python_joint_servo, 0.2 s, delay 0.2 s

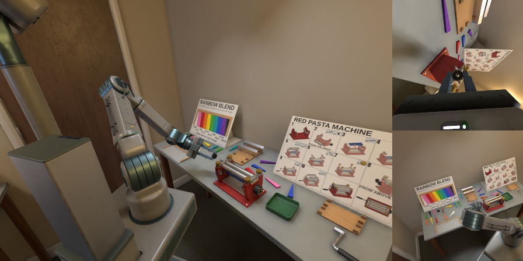R joints -57 47 -50 135 -56 35 -148, 421 -115 901, 11 -89 -45, 54 -33 78, 26. Torso joints 492. Base. Camera -308 -415 1371, 82 42 -38, 41 -91 -13
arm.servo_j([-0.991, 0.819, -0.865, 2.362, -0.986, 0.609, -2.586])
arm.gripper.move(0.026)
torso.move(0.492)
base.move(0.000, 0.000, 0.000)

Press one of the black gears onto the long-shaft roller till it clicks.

arm.servo_j([-0.962, 0.871, -0.851, 2.341, -1.005, 0.578, -2.569])
arm.gripper.move(0.000)
